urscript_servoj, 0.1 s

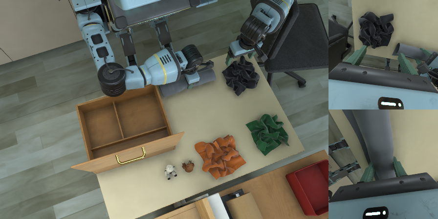R joints 131 4 -94 101 94 -85 6, 415 59 831, 2 0 -100, 100 0 2, 48. L joints 142 56 -87 116 107 -102 62, 447 264 958, 0 1 -100, 0 -100 -1, 90. Torso joints 294. Base. Camera 902 -242 2017, -31 13 -94, 35 94 1
servoj([2.2784, 0.0773, -1.6493, 1.7642, 1.6486, -1.4853, 0.1129]) # right
rq_move(143) # right
servoj([2.4859, 0.9837, -1.5189, 2.0249, 1.8723, -1.7804, 1.0738]) # left
rq_move(46) # left
set_torso([0.294])
set_base([0.000, 0.000, 0.0000])

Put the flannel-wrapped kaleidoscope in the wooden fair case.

servoj([2.3197, 0.0654, -1.6862, 1.8732, 1.5182, -1.4676, 0.2442]) # right
rq_move(162) # right
servoj([2.4855, 0.9827, -1.5195, 2.0245, 1.8714, -1.7805, 1.0739]) # left
